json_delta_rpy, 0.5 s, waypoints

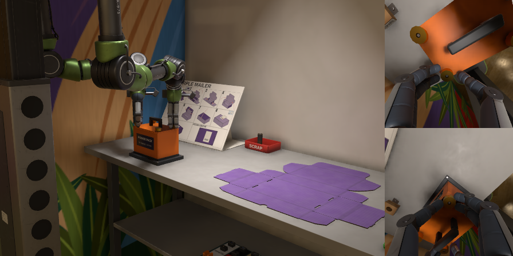R 464 -63 946, -1 -1 -100, -73 -69 1, 20, tips 0 -19 144, 12 18 146, -12 18 146. L 381 60 945, 0 0 -100, -59 -81 0, 32, tips 0 25 146, 12 -24 146, -12 -24 147. Base. Camera -584 -1236 1285, 68 70 -22, 72 -70 1

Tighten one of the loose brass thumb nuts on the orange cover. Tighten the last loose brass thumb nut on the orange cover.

{"right": {"position": {"x": -0.3, "y": 1.7, "z": 0.8}, "rotation": {"roll": 0.5, "pitch": -0.5, "yaw": 61.3}, "grip": 0.14, "thumb": {"thumb_x": 0.0, "thumb_y": -0.8, "thumb_z": 2.0}, "index": {"index_x": 0.0, "index_y": -1.8, "index_z": 1.1}, "middle": {"middle_x": 0.0, "middle_y": -2.7, "middle_z": 1.1}}, "left": {"position": {"x": 1.1, "y": 0.8, "z": 0.4}, "rotation": {"roll": 0.1, "pitch": 0.1, "yaw": 61.6}, "grip": 0.17, "thumb": {"thumb_x": 0.0, "thumb_y": -5.6, "thumb_z": 0.1}, "index": {"index_x": 0.0, "index_y": 5.5, "index_z": 0.7}, "middle": {"middle_x": 0.0, "middle_y": 6.0, "middle_z": 0.0}}, "base": {"forward": -0.2, "left": 0.0, "turn_left": 0.0}}
